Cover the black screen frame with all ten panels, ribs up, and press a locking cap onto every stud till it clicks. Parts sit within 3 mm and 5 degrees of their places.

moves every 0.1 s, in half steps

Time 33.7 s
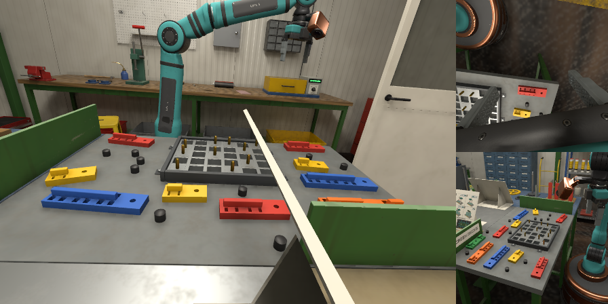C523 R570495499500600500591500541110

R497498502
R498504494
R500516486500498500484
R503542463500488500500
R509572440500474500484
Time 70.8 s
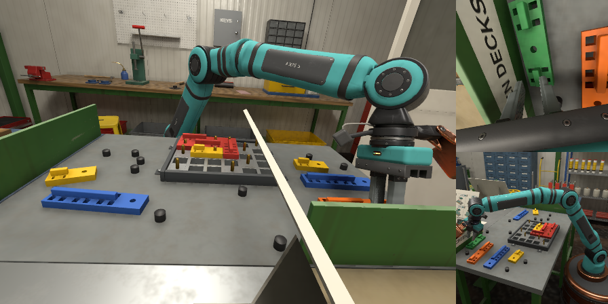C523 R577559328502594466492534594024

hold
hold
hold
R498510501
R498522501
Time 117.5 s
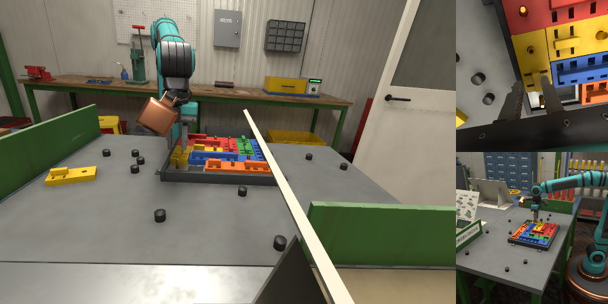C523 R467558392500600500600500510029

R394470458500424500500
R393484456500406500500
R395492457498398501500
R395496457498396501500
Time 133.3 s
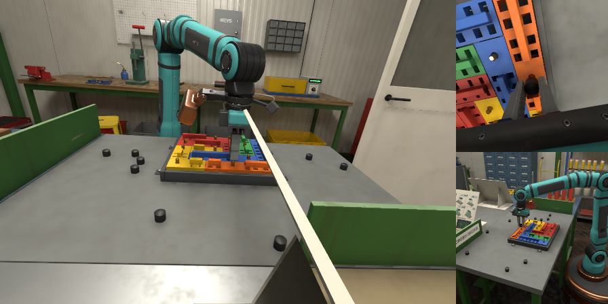C523 R509558382500600500504500400021

R500512503
R500520503501500502500
R498526501
R498526501
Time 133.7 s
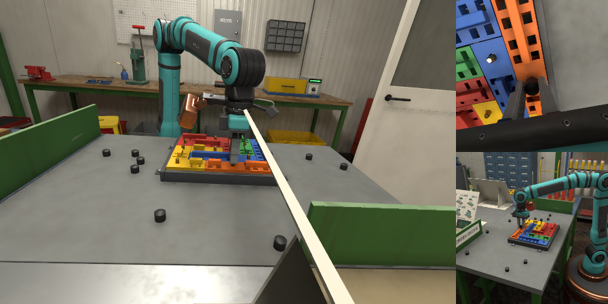C523 R509561382499600500504500400021

R498526501
R498524501
R498522501
R498518501
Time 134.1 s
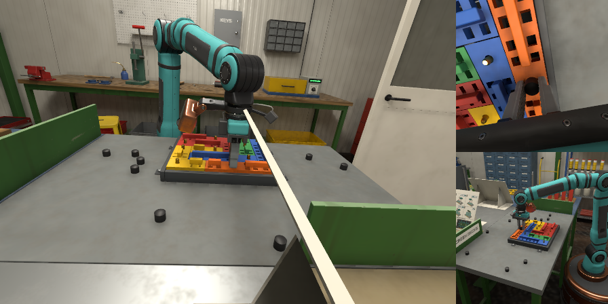C523 R509564382500600500504500400021

hold
R500504503
R500492503
R500490503
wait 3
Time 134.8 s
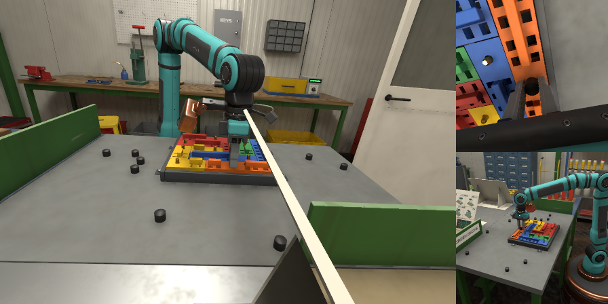C523 R509564382499600500504500400021

R500490503500500500516
hold
hold
hold
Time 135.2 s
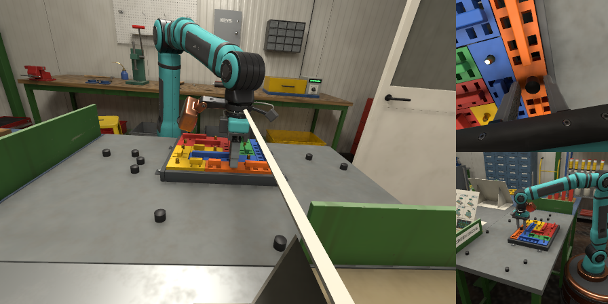C523 R509563382499600500504500400037

hold
hold
R498482501
R495466496
R475450471
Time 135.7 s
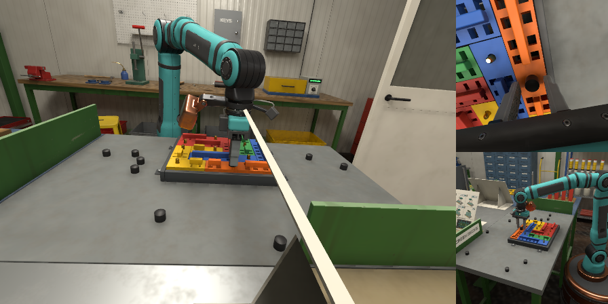C523 R509561382499600500504500400037

R450444440
R424456407
R407470382
R396486371499500498500
